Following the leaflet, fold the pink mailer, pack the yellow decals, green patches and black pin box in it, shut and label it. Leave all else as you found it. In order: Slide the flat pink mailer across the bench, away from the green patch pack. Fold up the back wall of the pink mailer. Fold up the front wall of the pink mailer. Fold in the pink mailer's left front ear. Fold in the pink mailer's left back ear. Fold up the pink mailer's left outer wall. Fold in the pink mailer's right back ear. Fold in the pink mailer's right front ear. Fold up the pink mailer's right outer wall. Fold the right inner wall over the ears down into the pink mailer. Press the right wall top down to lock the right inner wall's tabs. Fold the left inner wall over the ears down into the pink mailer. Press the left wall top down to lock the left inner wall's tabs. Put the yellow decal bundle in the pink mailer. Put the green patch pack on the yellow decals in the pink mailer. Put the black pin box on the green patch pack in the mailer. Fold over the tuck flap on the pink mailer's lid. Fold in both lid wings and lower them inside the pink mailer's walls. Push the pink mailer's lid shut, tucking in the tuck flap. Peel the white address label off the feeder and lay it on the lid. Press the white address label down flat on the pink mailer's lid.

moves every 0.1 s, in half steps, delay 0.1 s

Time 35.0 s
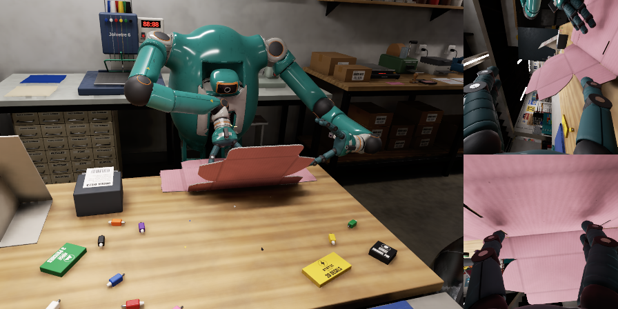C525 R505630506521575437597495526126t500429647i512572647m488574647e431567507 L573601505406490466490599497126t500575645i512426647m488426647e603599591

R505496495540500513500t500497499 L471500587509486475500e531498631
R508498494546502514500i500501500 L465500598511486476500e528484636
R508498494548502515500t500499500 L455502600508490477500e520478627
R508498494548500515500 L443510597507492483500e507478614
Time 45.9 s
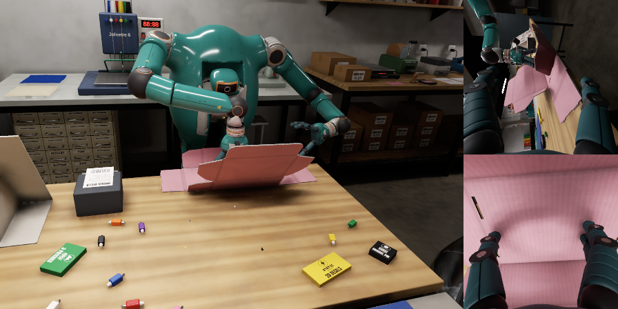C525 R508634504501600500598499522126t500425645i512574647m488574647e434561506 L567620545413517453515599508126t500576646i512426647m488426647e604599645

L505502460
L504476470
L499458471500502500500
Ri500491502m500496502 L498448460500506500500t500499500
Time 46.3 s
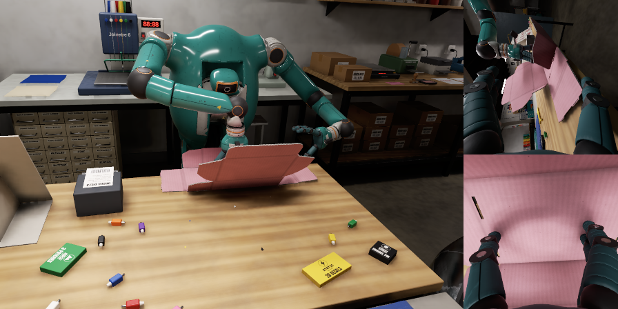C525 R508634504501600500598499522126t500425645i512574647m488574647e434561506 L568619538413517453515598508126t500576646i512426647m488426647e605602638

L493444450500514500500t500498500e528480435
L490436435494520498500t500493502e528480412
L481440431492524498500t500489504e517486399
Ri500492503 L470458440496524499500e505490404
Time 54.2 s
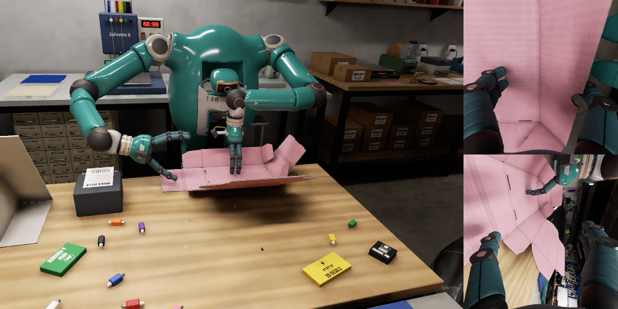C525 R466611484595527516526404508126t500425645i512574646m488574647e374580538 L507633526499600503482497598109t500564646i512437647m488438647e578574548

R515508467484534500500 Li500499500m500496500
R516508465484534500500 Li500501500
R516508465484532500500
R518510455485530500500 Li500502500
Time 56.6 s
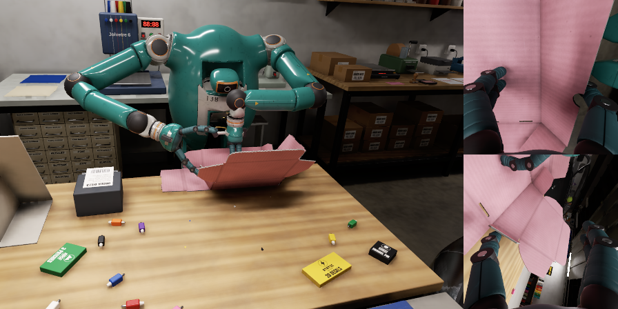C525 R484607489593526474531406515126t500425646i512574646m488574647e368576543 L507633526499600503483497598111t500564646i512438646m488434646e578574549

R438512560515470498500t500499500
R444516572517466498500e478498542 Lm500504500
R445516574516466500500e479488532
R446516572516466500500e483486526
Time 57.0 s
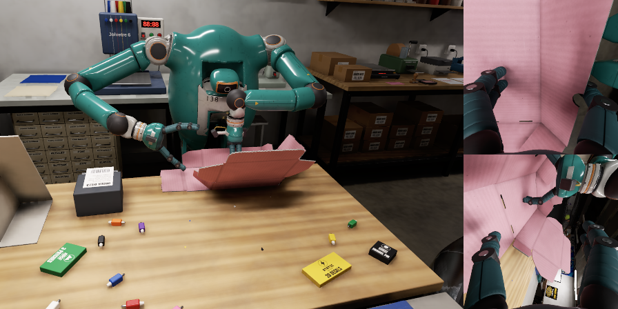C525 R468610504596527499527404510126t500425646i512574646m488574647e362579556 L507633526499600503483497598109t500564646i512438647m488437646e578575548

R449518575517468498500e486488523 Li500497500m500500501
R460516580511476499500e483496539
R478520583506486500500e482506551
R510514563e494512531
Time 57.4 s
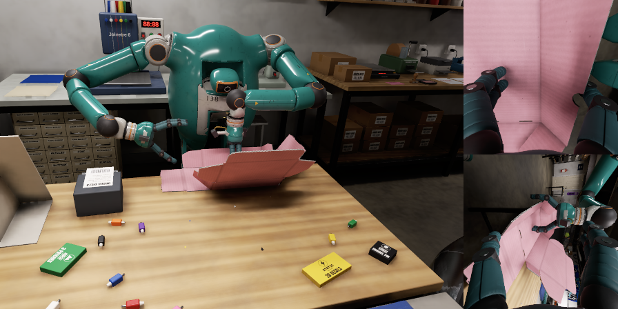C525 R458614521594526520525403507126t500424646i512574646m488574647e358577563 L507633526499600503483497598109t500564646i512438647m488438647e578574549

R541508532502498501500
R554504500
R551502480
R536496460
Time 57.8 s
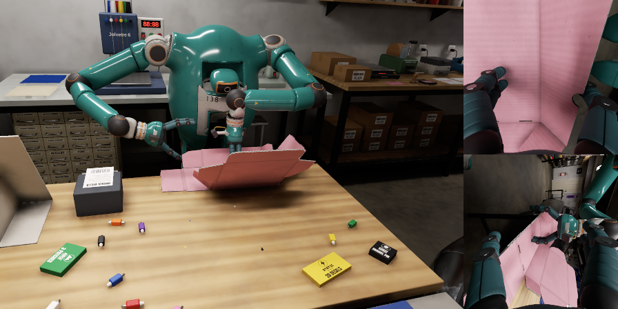C525 R465615528594526522525403506126t500424646i512574646m488574647e358581565 L507633526499600503483497598110t500564646i512437647m488437647e578575548

R525488445
R528478443
R535472453e524498450
R546474467t500501499e525498453
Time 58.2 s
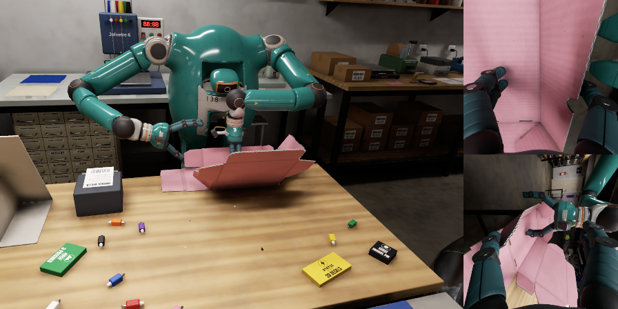C525 R473612517594526523525403506126t500424646i512574646m488574647e364584556 L507633526499600503483497598110t500564646i512437647m488437647e578574548

R555480480e527504460 Li500497500
R554488492t500502500
R542494499
R509498496t500503501 Lm500499500
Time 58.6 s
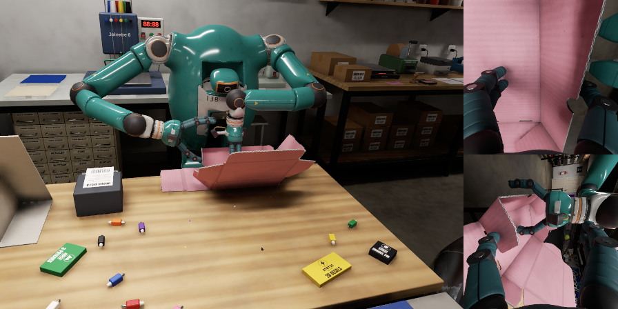C525 R483608514594526523525403506126t500423644i512574646m488574647e370585547 L507633526499600503483497598109t500564646i512438647m488438647e578574548

R478500490
R456502486t500503501
R448502484t500502501 Li500497499
R456502486t500501501
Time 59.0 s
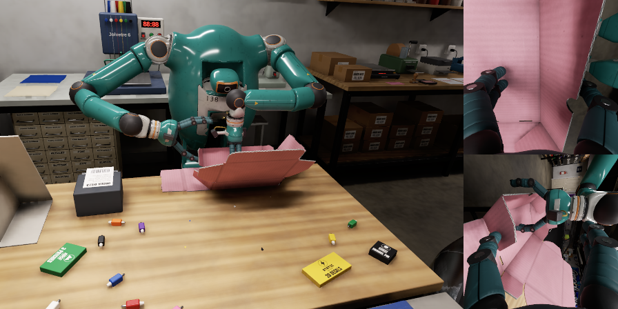C525 R480608513594526522525403506126t500426645i512574646m488574647e369585548 L507633526499600503483497598110t500564646i512437647m488437647e578574548

R470502490t500499500
R487502494
R497502495
hold
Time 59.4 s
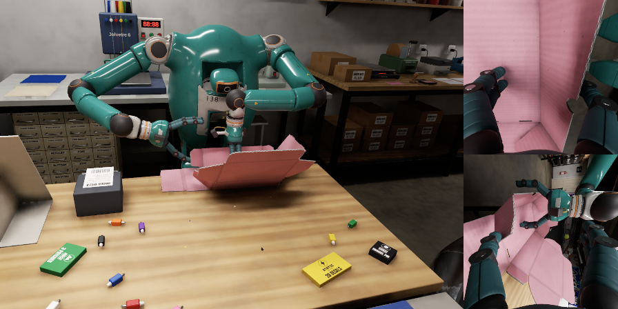C525 R473608511594526522525403506126t500426645i512574646m488574647e366583551 L507633526499600503483497598110t500564646i512436646m488437646e578574548

Li500498500
hold
Lm500499501
Li500500501
hold
Li500501500
Li500502500m500499501
hold
hold
R501502498 Li500502501
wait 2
R471506507501508498500e478488529 Li500502500m500498501
R440512517502518494500e458482563
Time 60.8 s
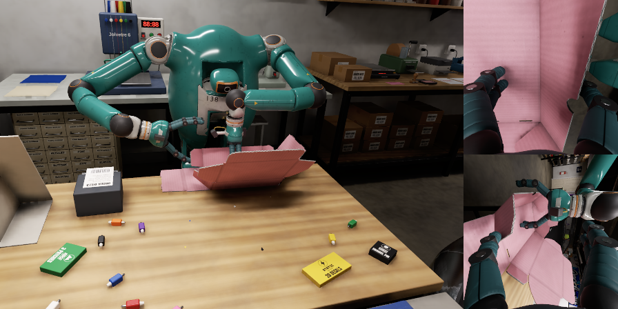C525 R473608511594526522525403506126t500425645i512574646m488574647e367583551 L507633526500600503483497598110t500564646i512436647m488438647e578574548

R413516524500526492500 Li500502500
R404518528501528490500
R415528525501524490500e475512611 Li500501500
R436544514502520492500e501542591 Li500499500m500498500
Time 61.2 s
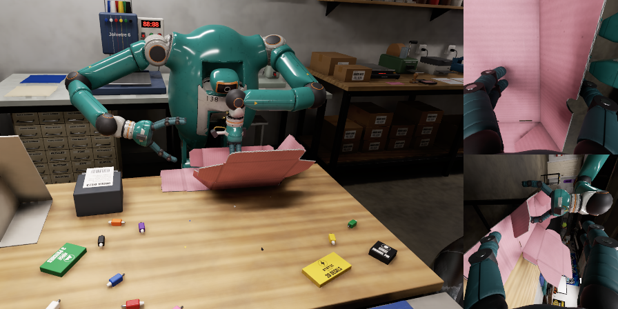C525 R459610514597522508522402502126t500425645i512574646m488574647e357580570 L507633526500600503483497598109t500564646i512438647m488437647e578574548

R468558496e522560549 Li500499500
R495560480
R513536458500500500500
R518508447
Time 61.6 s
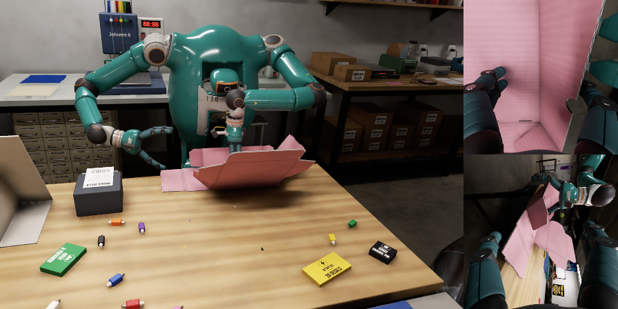C525 R448620516599517497517401500126t500425645i512574646m488574647e359590581 L507633526500600503483497598110t500564646i512437647m488437647e578574548

R515476460 Lm500498500
R510454478499498502500t500504500i500496500m500496500
R516442477500490500500t500507503i500495502m500495502e495474457
R530440466500482500500t500508503i500495502m500495502
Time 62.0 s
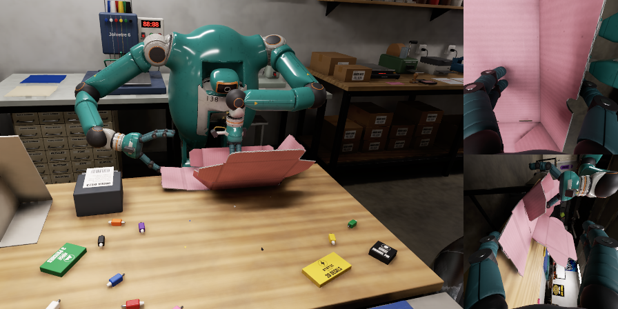C525 R451617507598517498517402500126t500426645i512573647m488573647e361591574 L507633526499600503483497598110t500564646i512438647m488437647e578574548

R540440459501476502500t500508503i500495502m500495502
R546444459501474504500t500508501i500495501m500495501
R555450463498476506500t500507501i500496501m500496501
R564456469498482508500t500501500i500500499m500500499
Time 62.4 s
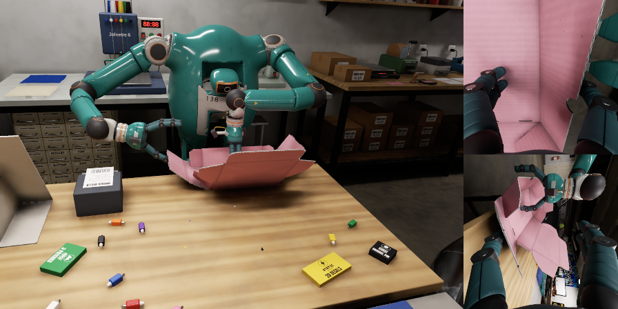C525 R459605500597519514519402503116t500433648i512567649m488567649e365587557 L507633526499600503483497598110t500564646i512437646m488437647e578574548

R572462478497490510500t500501500i500500499m500501499e535482433
R576468485499496510500m500500499e529480444
R570478492504504509500t500503500i500499500e523484459
R558490493512510507500t500503500i500498500m500498500
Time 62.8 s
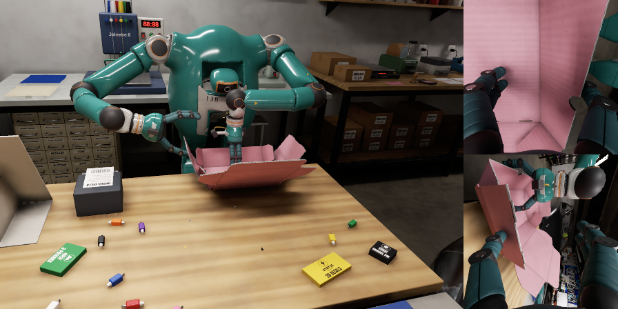C525 R472597496594525522524403506115t500434647i512565648m488566648e373583542 L507633526499600503483497598110t500564646i512437646m488437647e578574548

R530502487525518500500t500504500i500497500m500497500
R507512481535526495500t500505500i500497500m500497500
R495516478540530490500t500506500i500496500m500496500
R494514476542528490500t500506500i500496500m500496500
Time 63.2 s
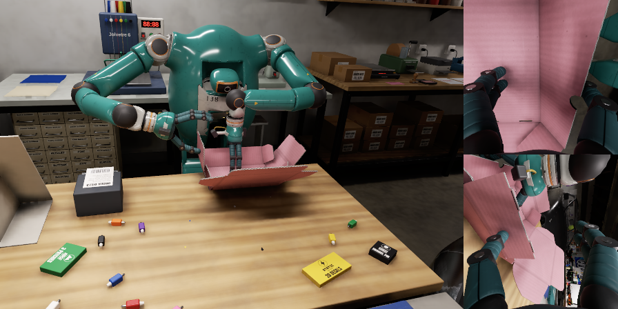C525 R481596494596525515527405486107t500438647i512562648m488563648e374583540 L507633526499600503483497598110t500564646i512437646m488437647e578574548

R494514476542528490500t500507500i500495500m500495500
R494514476542530490500t500508500i500494500m500494500e489508520 Li500499501
R494514476542530490500t500493498i500504498m500504498e489504520
R496514476542528490500t500489498e492512521
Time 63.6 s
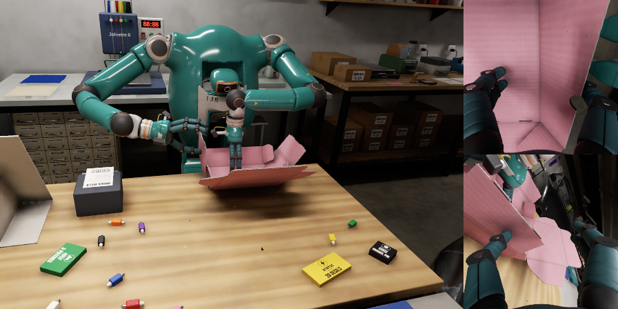C525 R480598489599516503516411457097t500443647i512558648m488558648e372586544 L507633526499600503483497598110t500564646i512437646m488437646e578574548

R495516478541528492500t500487498e495514519
R497520481542526497500t500492498e493502511
R499520481545520504500i500502500e490476491
R501526482547514508500e492456475 Lm500501500
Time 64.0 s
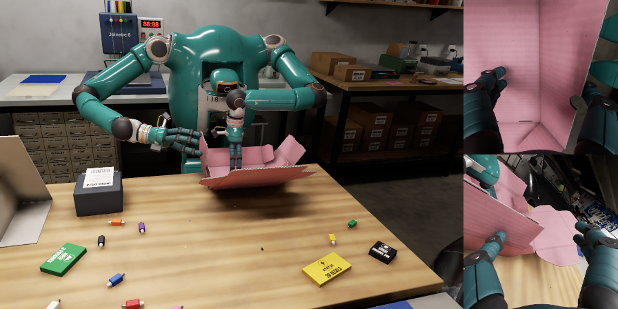C525 R478601484598513485498432427112t500433645i512562646m488562646e371587548 L507633526499600503483497598110t500564646i512437647m488436647e578574548

R502530484548510513500e495446464 Li500498500
R502530484548510515500t500500501e500444461
R502532484550510515500t500501500e507450458
R501530482548510515500t500502500e513452460
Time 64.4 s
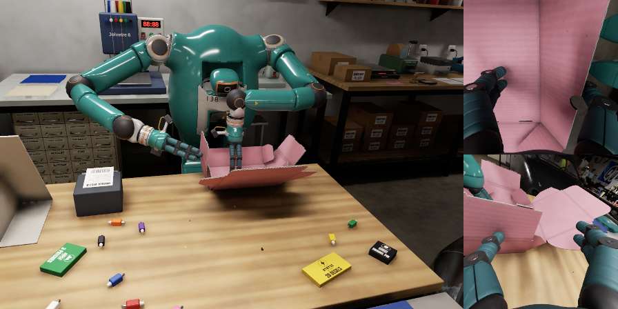C525 R479607481595527484496462408114t500432644i512563646m488563646e370577541 L507633526499600503483497598110t500564646i512437647m488436646e578575548

R502532484548508515500t500504500 Lm500502501
R502532484548506515500t500504501
R507540488551498511500
R511544489548492507500t500503501
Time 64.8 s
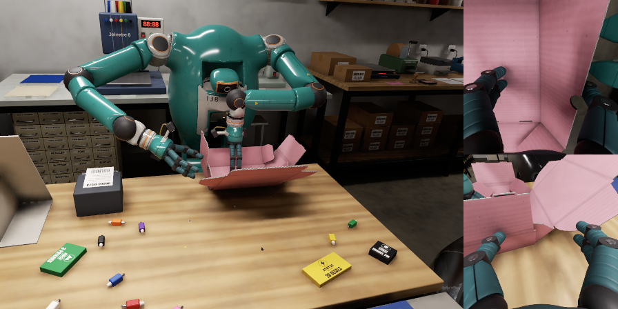C525 R479614478590542492493496400112t500434644i512563646m488563646e374568532 L507633526499600503483497598110t500564646i512437647m488436647e578574548

R513540491538490504500t500503501 Lm500503500
R510532494528490503500t500503501e541530478
R507520498516494502500
Rt500502501 Lm500503501
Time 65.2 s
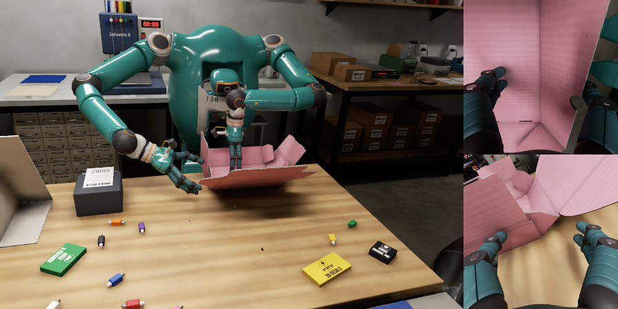C525 R481622477589545511500525403110t500436645i512563646m488563646e384573525 L507633526499600503483497598110t500564646i512438647m488436646e578574548

hold
Rt500501501 Li500497500
R502502499500498500500 L502516501510504501500
R510504501503486497500 L510516501508516500500
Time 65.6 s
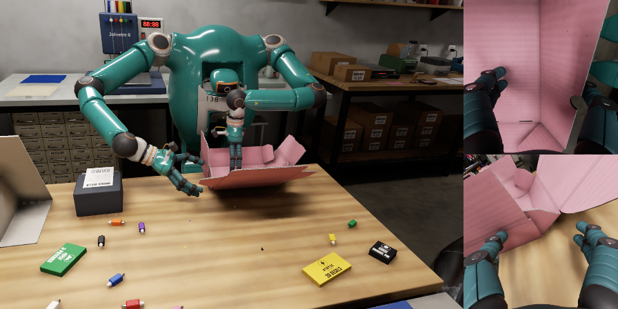C525 R481623477588545514501527404109t500437646i512563646m488563646e385574525 L507633526499600503483497598110t500564646i512437647m488437646e578575548

R518504501506474493500 L516516500509530498500
R522504502506468491500t500499500 L521514499511536499500
R524504502506464491500e580528472 L521514499510538501500
R523502508508464492500t500498499e586524471 L521514499510540501500
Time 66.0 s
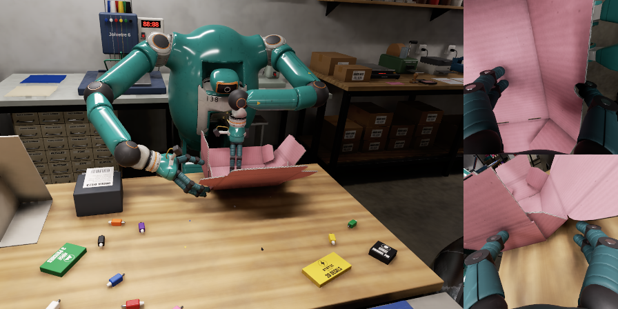C525 R484623478586540532521530407108t500438646i512563646m488563646e394577521 L510633526501600503503497600110t500564646i512435646m488439646e580573549

R520498518507466496500t500498499 L521514499511540499500m500500501
R513486528506474502500t500498499 L521514497509540498500i500501500m500499501
R504478538507484506500 L520516495509540498500i500502500
R497472543510490509500t500499500 L520514495509538498500i500503500m500498501
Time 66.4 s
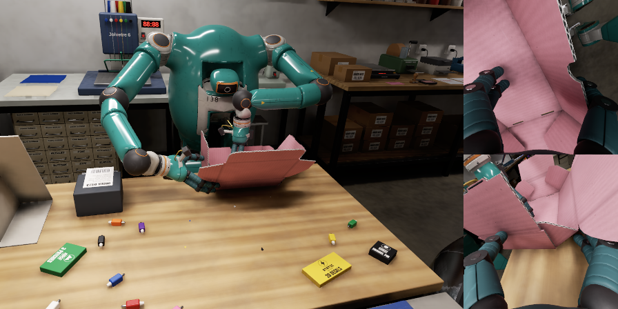C525 R487621483577536552541535416110t500436645i512564646m488563646e408580516 L515633525502600502531497595110t500564646i512434646m488440646e583571549

R497472541514496510500i500498501 L520514493511538499500m500497501
R504480530510510511500i500496501 L519516493509538498500m500496501e502488499
R511488520503522513500m500497501 L516516494509532498500m500495501
R515496514494530513500m500495502 L511516497509520498500t500499500m500494500
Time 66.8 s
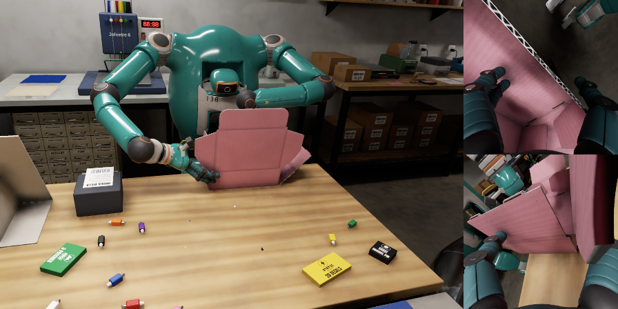C525 R487617491576539553535543417113t500435645i512564646m488567645e400577517 L518633523503600502554497584108t500565645i512437646m488441647e585568549

R517504513487532511500m500494502 Lm500493500
R521508516477528510500t500501500m500493502e447474521
R521512516471524509500m500494502e456470517 Lm500492499
R519516515467518508500t500504501i500497501m500493502e465476514 Lm500491498
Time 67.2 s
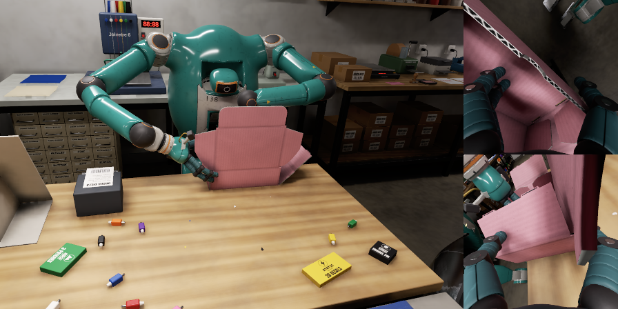C525 R489617492582546533515538409112t500435645i512562647m488567646e388573523 L519633523503600502558497581108t500564645i512437646m488441648e586566550

R515520512465516507500t500508502i500494501m500491502 Lm500490498
R506518510472522505500
R492512506480528499500 Lm500490499
R484510504488534497500t500502500i500498500m500495501
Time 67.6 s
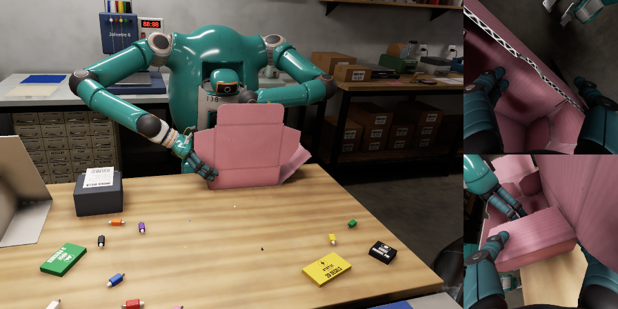C525 R491620495585553506497516401104t500440646i512558647m488564647e380569526 L519633523503600502558497581109t500564645i512437646m488439647e586567550

R481508503495536497500t500499500i500501500m500497501
R482504504498528499500t500498500i500502500m500498501
R488502505499518504500t500498500i500502500e499448489 Li500503501
R492502506501512504500t500497500i500501500m500498500e495488503 Lm500496499
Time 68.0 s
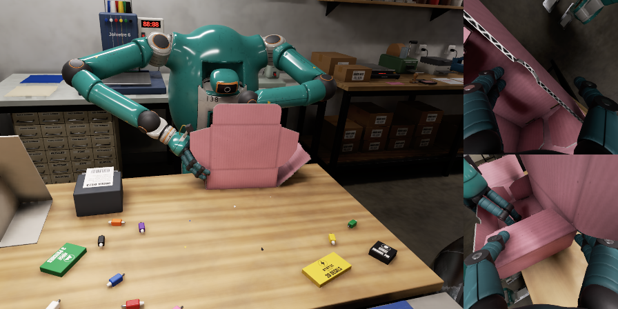C525 R488620495585551486477513404106t500439647i512560647m488564647e375562529 L519633523502600502559497581112t500564645i512435646m488434646e586567550

R493504502501514504500e486526521 Lm500497499
R490506497500516506500t500497499i500498500m500501499 Li500504501
R490502499503518511500e485552531 Li500505502m500498500
R487502503506526518500t500500499i500499500 Lm500503500
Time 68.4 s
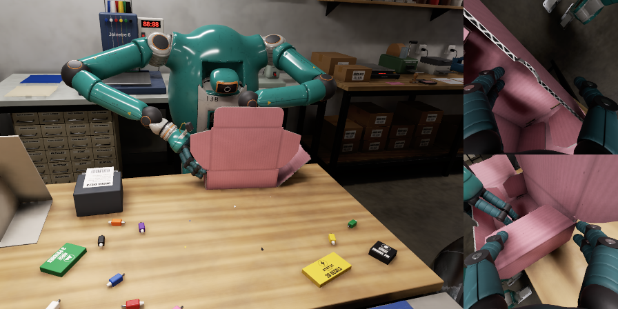C525 R487620496581555479467513407109t500436646i512563647m488563647e373563531 L519633523502600503559497581113t500564645i512436646m488432646e586567550

R484500504505532520500t500500499i500501500 Lm500505501
R485498502505532522500 Lm500505501
R487498503506530522500 Li500505502
R488498505508530523500t500502501i500499500m500499500 Lm500504500
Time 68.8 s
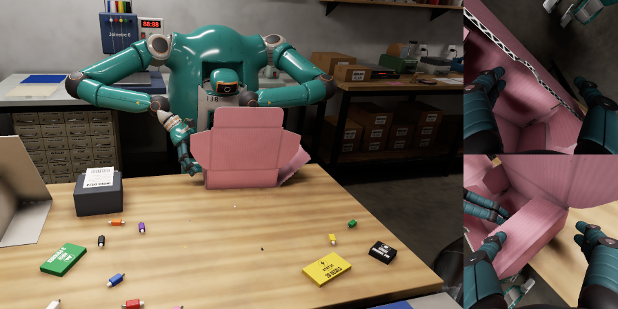C525 R484620497566567466446511417111t500434645i512563647m488563646e372573536 L519633523501600503559497581111t500564645i512436646m488434646e586567550

R490498506511530522500t500505501i500498500m500498500 Li500505502m500504500
R492498506515528523500t500511502i500494501m500494501 Lm500504501
R496498507517526523500t500516503i500490502m500489502
R497498510519526524500t500518502i500489502m500488502 Li500506503
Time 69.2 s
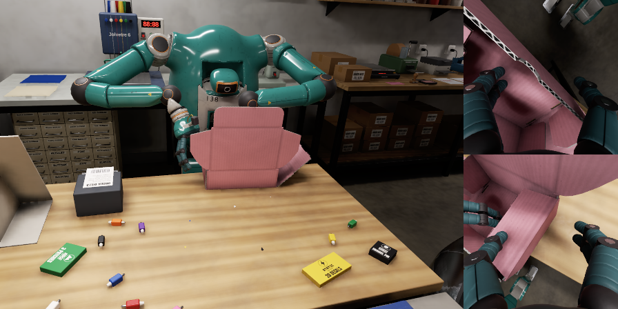C525 R481619499549578461430509430107t500436645i512561647m488561647e379577531 L519633523501600503559497581110t500564645i512436646m488437646e586567550

R497500510519526522500t500519501i500487501m500487501e553498458
R496500507519526522500t500520499i500487500m500487500
R495500505519526524500t500515499 Li500506502m500502501
R497502505521524522500t500488498i500508498m500508498
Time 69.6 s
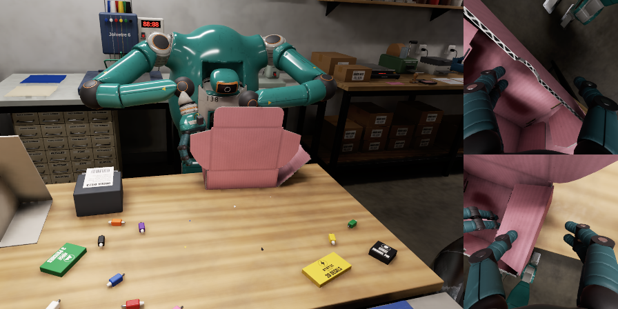C525 R481618502527590466415505447072t500455647i512545648m488544648e390577523 L519633523501600502559497581109t500564645i512436647m488437647e586567550

R498504508523524521500t500484498m500512498
R500506508524526519500i500505499m500505499
R502508507523526516500t500493498i500502499m500503499 Lt500501500i500506501m500501500
R506508508525524515500t500501500m500499500
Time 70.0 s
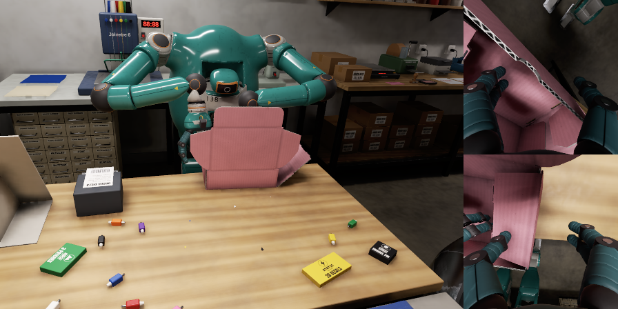C525 R480619504508597479406500465092t500442645i512551647m488551647e401577517 L519633523501600502559497581109t500563645i512437647m488438647e586567550

R507510506522518510500t500508501i500499500m500499500
R508516502517512507500t500513501i500496500m500495500
R506518500512506503500t500518500i500491500m500490500
R502516499508502502500t500525499i500485500m500484500 Lm500500501
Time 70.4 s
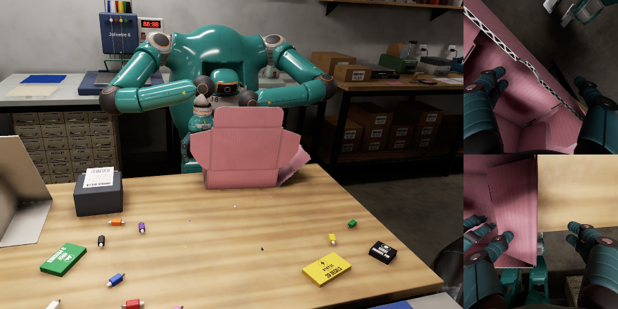C525 R481621505500600493403498476084t500448645i512549647m488549647e408579515 L519633523501600502559497581110t500564646i512437647m488438647e586567550

R501516496506500502500t500523498i500486499m500486499
R501518496506500500500t500519498i500489499m500490499 Li500507502
R503520497506500500500t500516498i500489499m500490499 L503514503508500494500
R503522497t500495501i500502501m500502501
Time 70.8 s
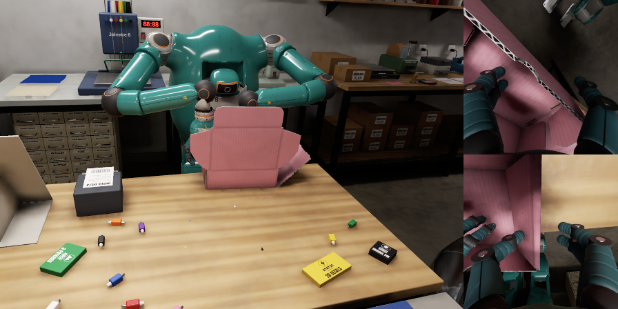C525 R482624506500600498403500477050t500467644i512534646m488534646e409580515 L519633523502600502559497581110t500564645i512436647m488437647e586567550

R503524497504500501500t500489502i500506501m500507501
R502524499t500490502i500503501m500504501
R502522499t500494500i500502500m500502500
R504518499t500496500i500499500m500499500 Li500508501m500499500
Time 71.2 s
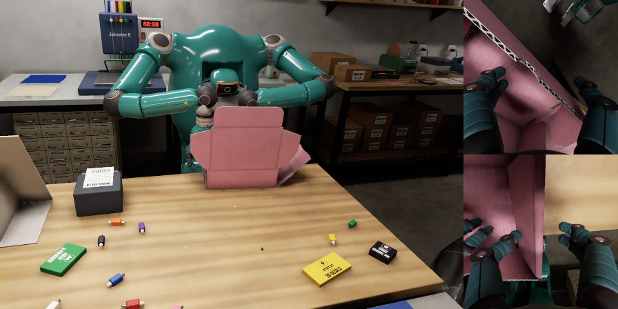C525 R483628506500600500403500477060t500459646i512536647m488537647e410582516 L519633523502600502559497581110t500564645i512437647m488438647e586567550

R503514497t500503500i500497500m500497500
R503510497t500508499i500495499m500496499
R502508499
Rt500507499m500497499 Lm500499500
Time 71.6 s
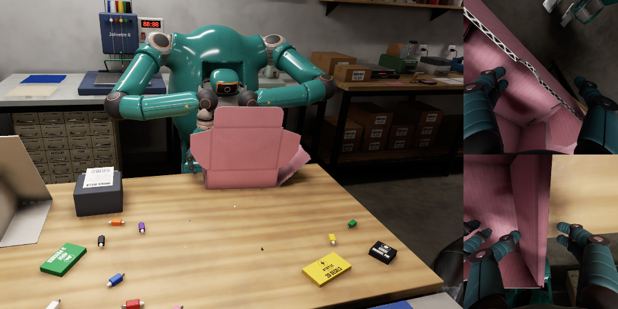C525 R484630505500600500403500477056t500460646i512533646m488534646e411583517 L519633523502600502559497581110t500564645i512437646m488438647e586567550

Rt500507500i500497500m500496500
Rt500506500i500497500
Rt500503500i500503501m500502501
hold
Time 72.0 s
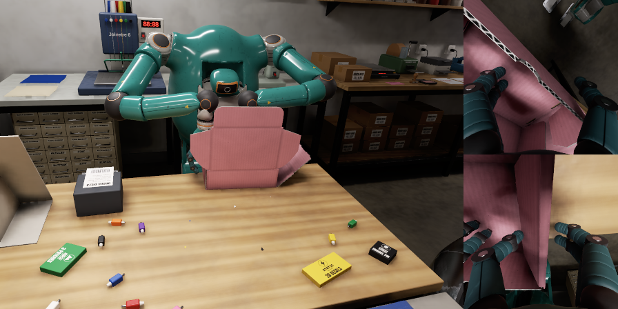C525 R484630506500600500403500477049t500464645i512530646m488530646e411584517 L519633523502600502559497581110t500564645i512437646m488438646e586567550

Rt500501500i500501500m500501500 Lm500498500
Rt500504500i500496500m500497500 Li500507502
Rt500507499i500494499m500494499
hold
